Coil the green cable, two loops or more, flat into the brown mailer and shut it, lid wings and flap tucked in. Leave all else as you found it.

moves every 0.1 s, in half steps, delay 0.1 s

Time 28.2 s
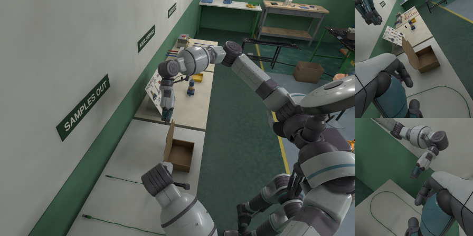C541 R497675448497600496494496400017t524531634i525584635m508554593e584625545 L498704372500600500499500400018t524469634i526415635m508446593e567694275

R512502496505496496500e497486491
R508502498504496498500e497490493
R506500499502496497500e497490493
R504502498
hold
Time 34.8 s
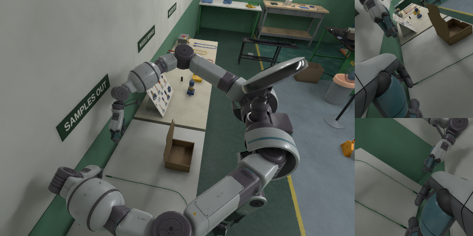C541 R429718450501600500478500402017t524532633i525584635m508554593e514636545 L414729381500600501486501401017t524468633i526416635m508446593e504664305

R462574452501504503500e463546448 L464556471
R464578461e467550453 L467562477
R465580469499502502500e472556456 L470562484
R466578479e477556463 L472562488
R470576487e482558466 L475564495
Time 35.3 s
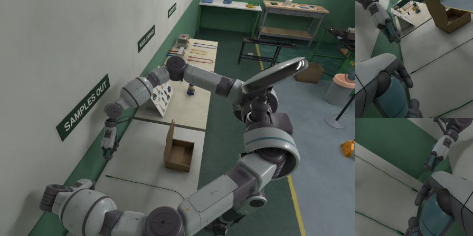C541 R419739438501600500476500403017t524532633i525584635m508554593e504649530 L405745373500600501485501401017t524468633i526416635m508446593e499672312

R475584498e485566473 L481574499
R474584502e488564475 L479572503
R475586505e491566474 L479570505
R478584504e492566473 L482568505
R481566504e494552477 L484552501
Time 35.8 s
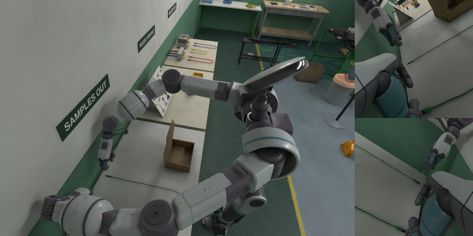C541 R412761437501600500475500403017t524532633i525584635m508554593e500666522 L399763373500600501485501401017t524468633i526416635m508446593e494682323

R486546503e498536482 L489536502
R494524501 L496520502
hold
hold
hold
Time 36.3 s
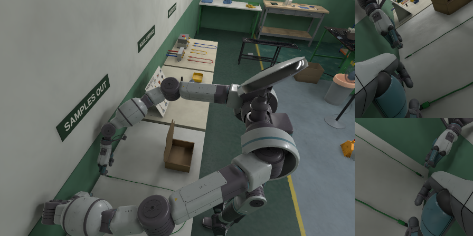C541 R408772438500600500475500403017t524532633i525584635m508554593e499675518 L396772374500600500485500401017t524468633i526416635m508446593e492687329

hold
L498502499
R497500501
R499500502
hold
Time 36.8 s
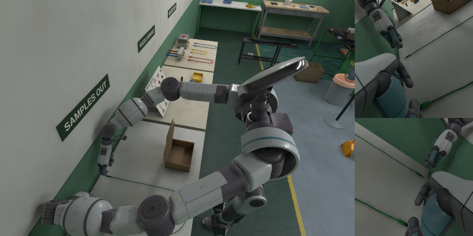C541 R408772438500600500475500403017t524532633i525584635m508554593e499675518 L396772374500600500485500401017t524468633i526416635m508446593e492687329

hold
hold
hold
R498514499e501518498 L497512501
R498528499e504536498 L497528501500498500500
R498548499 L496548502
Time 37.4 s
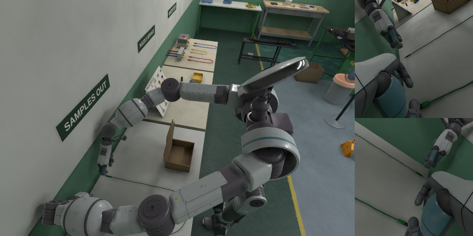C541 R408772438500600500475500403017t524532633i525584635m508554593e499676518 L396772374500600500485500401017t524468633i526416635m508446593e492688330

R497556498 L494556501499498502500
R497552498 L494552501499496502500
R500546500 L497546501
R500538500 L498536499
R501534498 L500534500
